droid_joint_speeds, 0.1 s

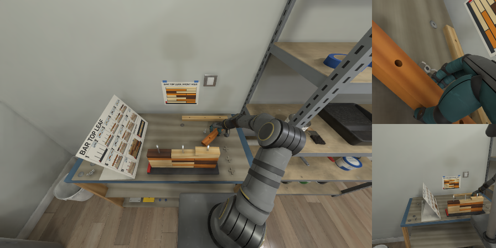R joints 36 43 25 95 31 32 -90, 547 -36 57, 0 0 -100, 70 71 0, 35, tips 12 15 104, 18 62 105, 3 62 105. Torso joints 591. Base. Head 0 47. Camera 20 158 713, 68 0 -73, 0 -100 0

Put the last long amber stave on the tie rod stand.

[-0.03, 0.01, -0.01, -0.03, -0.01, 0.00, 0.02, 0.76, 0.000, 0.000, 0.000, 0.000, 0.000, 0.000, 0.000, 0.000, 0.000, 0.000, 0.000, 0.000, 0.00, 0.00, 0.00]
